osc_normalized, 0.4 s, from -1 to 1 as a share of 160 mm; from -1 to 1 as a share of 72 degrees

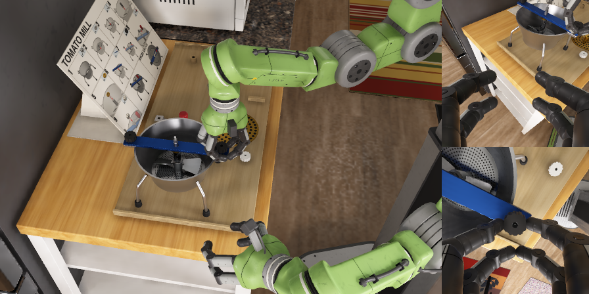R 488 -90 176, -1 0 -100, -99 -16 1, 22, tips 18 -19 147, 18 19 146, -18 7 142, -18 -7 142. L 535 168 221, 38 -72 -58, -88 -47 0, 44, tips 18 30 146, 18 -30 146, -18 -30 146, -18 30 146. Base. Camera 629 595 1003, -12 -64 -76, -98 19 0

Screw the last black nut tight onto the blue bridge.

[0.082, -0.029, 0.001, 0.000, 0.002, -0.647, 0.89, -0.001, 0.046, -0.023, 0.000, -0.068, -0.035, 0.000, -0.061, -0.031, 0.000, 0.061, -0.031, 0.000, 0.000, 0.000, 0.000, 0.000, 0.000, 0.29, 0.000, 0.000, 0.000, 0.000, 0.000, 0.000, 0.000, 0.000, 0.000, 0.000, 0.000, 0.000, 0.000, 0.000, 0.000]
